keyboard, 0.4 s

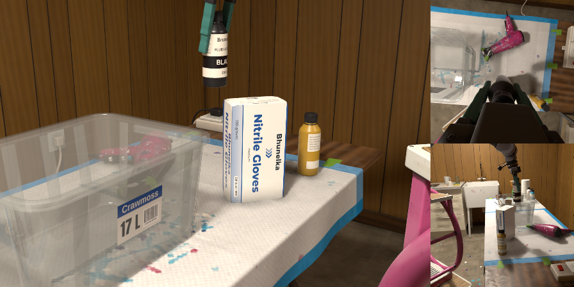R -5 118 1047, -18 98 12, 56 0 83, 51. Camera 442, 0 30 95, 100 0 0

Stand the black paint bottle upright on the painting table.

> d45 f17 w78 x4
